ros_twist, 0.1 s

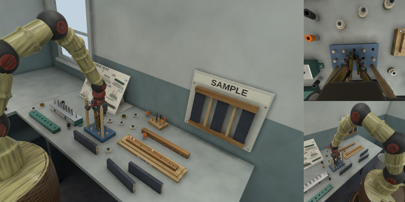R 580 -8 48, 0 0 -100, -19 -98 0, 9. Base. Camera -219 -688 812, 80 35 -48, 44 -89 9

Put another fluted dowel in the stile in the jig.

twist: {linear: {x: 0.002, y: 0.000, z: 0.046}, angular: {x: 0.00, y: 0.00, z: 0.00}}
gripper: {position: 0.007}
cmd_vel: {linear: {x: 0.000, y: 0.000}, angular: {z: 0.00}}
